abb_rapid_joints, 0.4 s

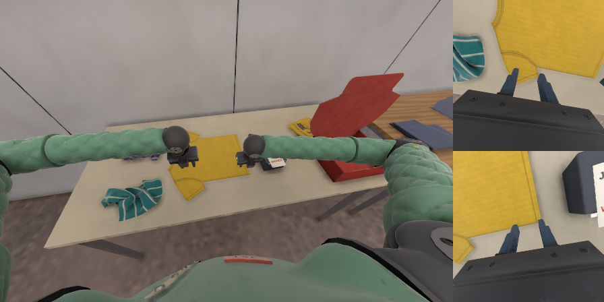R joints 56 54 -81 133 46 -86 78, 568 -176 96, 29 1 -96, 1 -100 0, 40. L joints 74 45 -91 135 60 -90 91, 553 96 168, 22 0 -97, 1 -100 0, 40. Torso joints 759. Base. Head -9 49. Camera 139 -13 715, 65 -10 -76, -15 -99 0
T_ROB_R: MoveAbsJ [56.2,53.9,-81.4,133.4,45.6,-85.7,78.1], vmax, fine, tool0;
T_ROB_R: g_MoveTo 40.0;
T_ROB_L: MoveAbsJ [73.7,44.6,-91.1,134.6,59.6,-89.5,91.0], vmax, fine, tool0;
T_ROB_L: g_MoveTo 40.3;
Set_torso [759.1];
Set_base [0.0,0.0,0.0];
Set_head [-8.7,48.7];

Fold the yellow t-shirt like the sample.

T_ROB_R: MoveAbsJ [55.1,53.6,-82.2,132.3,43.9,-84.5,78.0], vmax, fine, tool0;
T_ROB_L: MoveAbsJ [65.8,46.0,-95.2,137.5,45.5,-88.7,94.0], vmax, fine, tool0;
Set_base [0.1,0.2,0.0];
